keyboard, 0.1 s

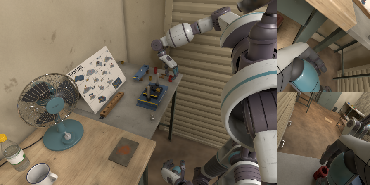R 214 788 1192, 3 100 -3, 64 -5 -76, 37, tips 21 29 153, 33 87 154, 9 87 154. L 167 917 546, 47 39 79, 84 -49 -25, 40, tips 21 -27 153, 30 -88 155, 6 -88 154. Base. Camera 1695, -2 62 78, 100 4 0

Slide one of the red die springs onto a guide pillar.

R> x3 thumb 0 3 0 index 0 -3 0 middle 0 -3 0
